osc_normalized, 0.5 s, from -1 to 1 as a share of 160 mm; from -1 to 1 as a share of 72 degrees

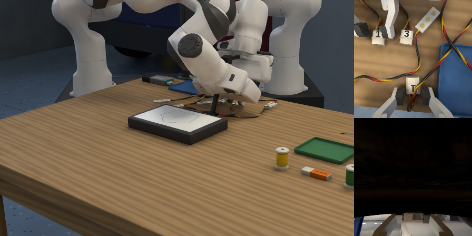R 590 137 19, -56 45 -70, -63 -78 0, 28. L 473 148 19, 37 -26 -89, -58 -81 0, 28. Camera 2221 7 520, -95 -2 -32, -1 100 -3

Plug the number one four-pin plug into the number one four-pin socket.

[-0.009, 0.017, 0.031, 0.000, 0.000, -0.014, 1.00, 0.011, 0.015, 0.050, 0.000, 0.000, 0.000, 1.00]
